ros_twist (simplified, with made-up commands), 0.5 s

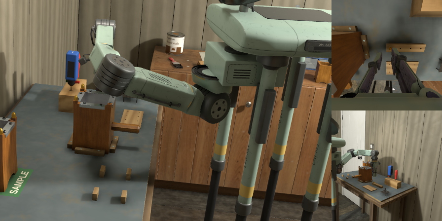R 539 -255 129, 0 1 -100, -26 -97 -1, 24. Base. Camera 743 1423 816, -24 -89 -39, -97 21 10

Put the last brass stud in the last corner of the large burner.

twist: {linear: {x: -0.012, y: -0.020, z: -0.087}, angular: {x: 0.00, y: 0.00, z: 0.00}}
gripper: {position: 0.024}
cmd_vel: {linear: {x: 0.000, y: 0.000}, angular: {z: 0.000}}
